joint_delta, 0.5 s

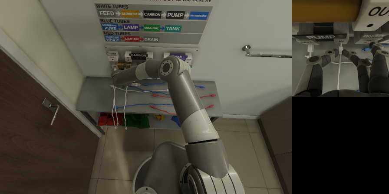R joints -30 80 42 74 86 -58 32, 581 564 884, 57 15 -81, 25 -97 0, 7, tips 0 -16 175, 30 95 176, 0 14 177, -30 95 176. Torso joints 928. Base. Head 22 60. Camera 2 182 1780, 47 19 -86, 37 -93 0

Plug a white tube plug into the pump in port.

R473491452550375462668493t500521490m500466481r500501499 B500500500
